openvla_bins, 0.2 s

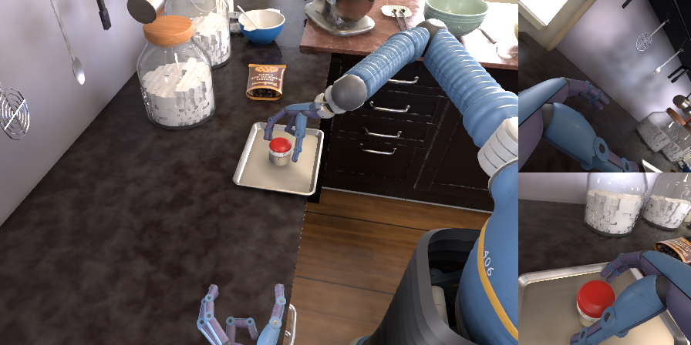R 63 -73 1075, -41 84 37, -60 -55 58, 98, tips 15 -15 143, 23 98 142, 6 98 142, -9 32 70. L -22 210 679, -6 -73 68, 100 -4 4, 98, tips 15 15 141, 24 -98 142, 6 -98 142, -9 -31 70. Camera 745, 0 -72 -69

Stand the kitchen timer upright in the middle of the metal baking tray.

128 128 128 128 128 128 217 128 130 128 128 128 128 128 128 128 128 128 128 128 128 128 128 128 128 216 128 128 128 128 128 128 128 128 128 128 128 128
